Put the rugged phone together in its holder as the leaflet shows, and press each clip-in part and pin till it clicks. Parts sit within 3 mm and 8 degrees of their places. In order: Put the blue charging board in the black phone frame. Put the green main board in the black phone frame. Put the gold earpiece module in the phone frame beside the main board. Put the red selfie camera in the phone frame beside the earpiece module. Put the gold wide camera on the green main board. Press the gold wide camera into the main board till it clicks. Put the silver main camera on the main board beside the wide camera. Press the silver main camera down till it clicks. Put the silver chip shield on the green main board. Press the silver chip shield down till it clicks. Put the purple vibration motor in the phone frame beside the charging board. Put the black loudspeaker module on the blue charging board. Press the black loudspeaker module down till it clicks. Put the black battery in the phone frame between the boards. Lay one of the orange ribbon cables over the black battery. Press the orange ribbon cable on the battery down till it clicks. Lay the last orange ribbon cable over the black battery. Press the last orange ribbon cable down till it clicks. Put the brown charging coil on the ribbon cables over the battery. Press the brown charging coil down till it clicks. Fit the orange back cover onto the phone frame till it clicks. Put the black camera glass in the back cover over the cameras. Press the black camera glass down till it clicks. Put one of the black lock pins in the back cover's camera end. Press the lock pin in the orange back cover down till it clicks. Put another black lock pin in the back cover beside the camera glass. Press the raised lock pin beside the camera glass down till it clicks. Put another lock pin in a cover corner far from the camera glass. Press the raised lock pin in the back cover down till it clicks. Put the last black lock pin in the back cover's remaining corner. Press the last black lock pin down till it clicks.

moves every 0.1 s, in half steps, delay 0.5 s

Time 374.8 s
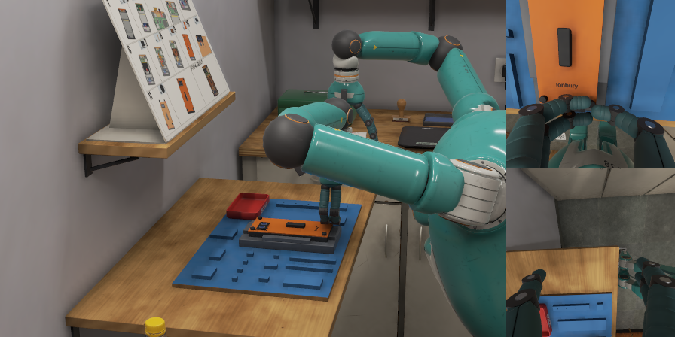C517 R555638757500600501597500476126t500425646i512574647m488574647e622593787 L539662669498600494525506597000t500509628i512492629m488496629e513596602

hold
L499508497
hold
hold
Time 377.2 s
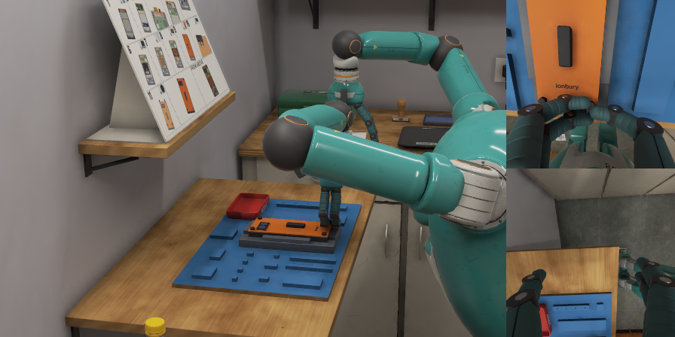C517 R555638756500600501597500476126t500425646i512574647m488574647e622593787 L539663668497600495525506597000t500508627i512491629m488497628e513596602

L499524497
hold
L499518497
L499514497
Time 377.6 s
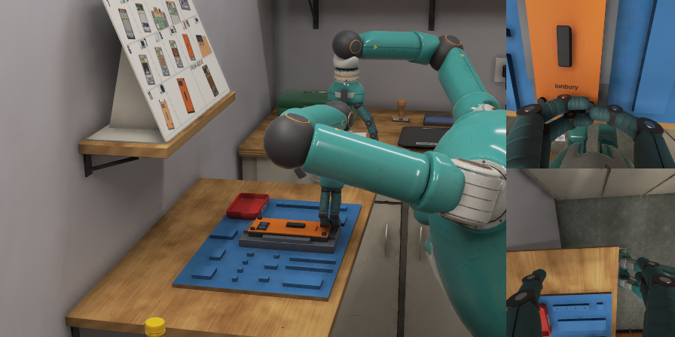C517 R555638757500600501597500476126t500425646i512574647m488574647e622593787 L539663668497600495525506597000t500507626i512490628m488497627e513596602

L499508497
L499502497
L499500497
L499498497
L500498500
L500498500
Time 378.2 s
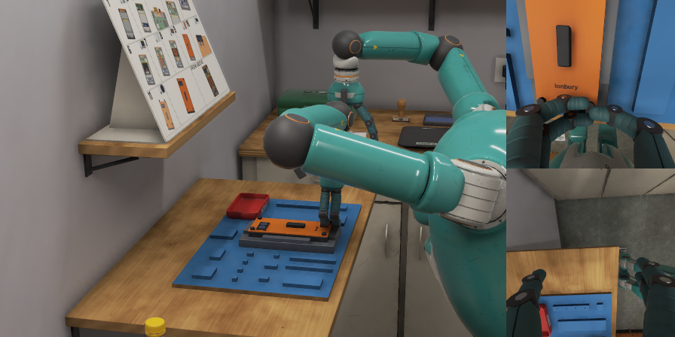C517 R555638757500600501597500476126t500425646i512574647m488574647e622593787 L539663668497600495525506597000t500507626i512490628m488497627e513596602

hold
Lm500501500
Lt500498499i500505498m500499501
hold
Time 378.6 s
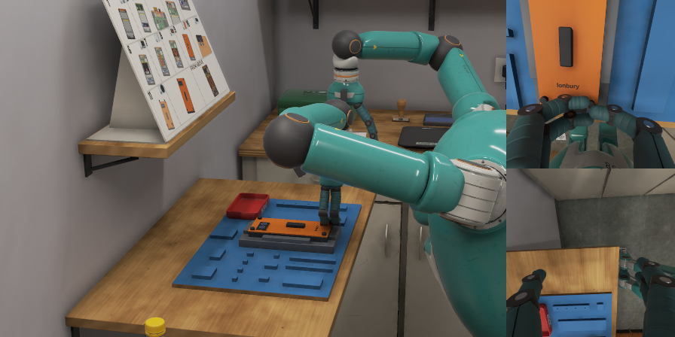C517 R555638757500600501597500476126t500425646i512574647m488574647e622593787 L539662668498600494525506597000t500507628i512491630m488497628e513595601

Lm500499501
Lt500498499
hold
hold
L499504502t500496498i500507497m500501499
